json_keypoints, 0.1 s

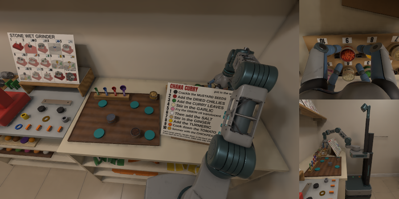R 664 -206 945, 1 1 -100, 67 74 2, 68, tips 0 -44 158, 43 0 158, 0 43 157, -43 0 158. Base. Head 5 48. Camera 18 169 1565, 67 6 -74, 9 -100 0
{"arm": {"points": [662.4, -207.1, 1064.8, 634.4, -238.3, 944.1, 693.1, -172.8, 945.6], "thumb": [0.0, -43.5, 157.6], "index": [43.4, 0.0, 157.7], "middle": [0.0, 43.5, 157.2], "ring": [-43.4, 0.0, 157.6]}, "base": [0.0, 0.0, 0.000], "head": [0.089, 0.837]}

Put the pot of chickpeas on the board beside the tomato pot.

{"arm": {"points": [672.9, -163.1, 1078.7, 644.6, -194.3, 958.1, 703.2, -128.7, 959.4], "thumb": [0.0, -43.4, 157.6], "index": [44.0, 0.0, 157.7], "middle": [0.0, 43.6, 157.2], "ring": [-43.9, 0.0, 157.5]}, "head": [0.087, 0.836]}
